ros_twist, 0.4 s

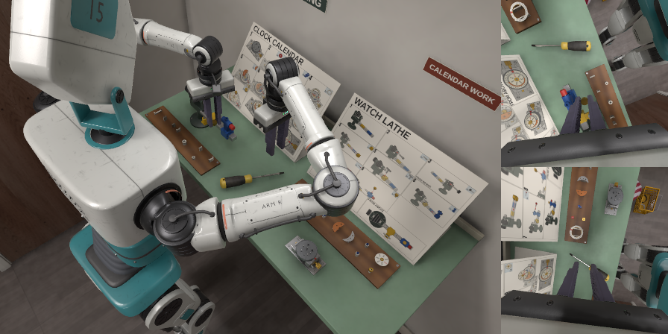R 433 -159 198, 0 0 -100, -99 11 0, 28. L 414 81 144, -1 0 -100, -93 36 1, 16. Base. Camera -119 -585 1003, 44 42 -79, 70 -72 1

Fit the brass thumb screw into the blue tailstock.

right_twist: {linear: {x: 0.000, y: 0.000, z: 0.000}, angular: {x: 0.00, y: 0.00, z: 0.00}}
right_gripper: {position: 0.028}
left_twist: {linear: {x: 0.094, y: -0.023, z: 0.035}, angular: {x: 0.00, y: 0.00, z: 0.00}}
left_gripper: {position: 0.000}
cmd_vel: {linear: {x: 0.000, y: 0.000}, angular: {z: 0.000}}
